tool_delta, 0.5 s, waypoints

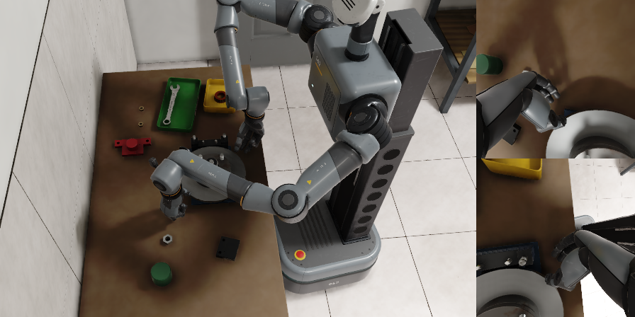R 20 1369 1076, -43 73 -53, 46 68 57, 38, tips 17 19 123, 26 74 124, 6 73 125, -13 41 65. L -167 1370 857, 45 73 51, 47 -68 56, 39, tips 17 -18 123, 26 -74 125, 6 -74 125, -13 -40 65. Base. Camera 1426, 1 80 60, 100 -1 0

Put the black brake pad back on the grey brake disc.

R500483482500500500514t500493501i501507501m500508500r500500502 L500516484500500500521t500513500i501487500m500486500r500500501
